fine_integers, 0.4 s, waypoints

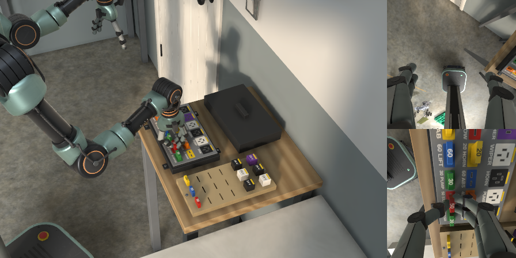R 488 -367 41, 7 -3 -100, 91 -42 7, 2, tips 0 -9 144, 12 10 146, -12 9 146. L 616 70 196, 0 0 -100, 0 -100 0, 126, tips 0 75 145, 12 -74 147, -12 -74 147. Base. Camera -318 -1155 1243, 53 46 -71, 66 -75 1
48766,-36677,4075,25957,16594,601,169,0,-923,14417,1152,986,14585,-1151,925,14640,61644,6980,19591,-31401,-8,23,12610,0,7515,14544,1152,-7409,14653,-1151,-7409,14653,0,0,0

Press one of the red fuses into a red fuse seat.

48564,-36718,2908,25981,16560,556,0,0,2877,11517,1151,-2314,12489,-1151,-2528,12414,61707,6898,19556,-31406,-6,17,12610,0,7516,14543,1151,-7410,14652,-1151,-7410,14652,-24,-15,8
